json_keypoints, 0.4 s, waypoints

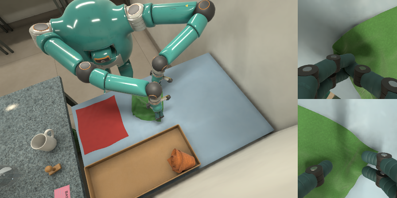R 501 213 42, 4 2 -100, 98 20 4, 39, tips 0 -29 145, 12 27 147, -12 27 146. L 335 260 55, -15 -4 -99, 76 -64 -9, 0, tips 0 5 144, 12 2 144, -12 -4 146. Base. Camera 804 137 833, -44 7 -89, 25 97 -5
{"right": {"points": [496.7, 210.6, 161.9, 472.2, 207.0, 40.9, 529.6, 218.4, 43.1], "thumb": [0.0, -28.7, 145.4], "index": [11.5, 26.8, 146.8], "middle": [-11.5, 27.1, 146.4]}, "left": {"points": [352.7, 265.2, 173.2, 342.3, 253.8, 53.7, 327.1, 266.7, 55.5], "thumb": [0.0, 5.0, 144.3], "index": [11.5, 1.5, 144.0], "middle": [-11.5, -4.1, 146.1]}, "base": [0.0, 0.0, 0.000]}

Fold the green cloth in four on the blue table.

{"right": {"points": [497.3, 211.1, 156.4, 472.4, 206.3, 35.6, 528.6, 218.1, 37.2], "thumb": [0.0, -27.9, 145.4], "index": [11.5, 26.9, 146.7], "middle": [-11.5, 26.1, 146.4]}, "left": {"points": [352.8, 265.1, 173.3, 342.4, 253.7, 53.9, 327.2, 266.6, 55.7], "thumb": [0.0, -10.0, 135.9], "index": [11.5, 9.9, 139.6], "middle": [-11.5, 8.6, 139.5]}, "base": [-0.1, 0.1, 0.000]}
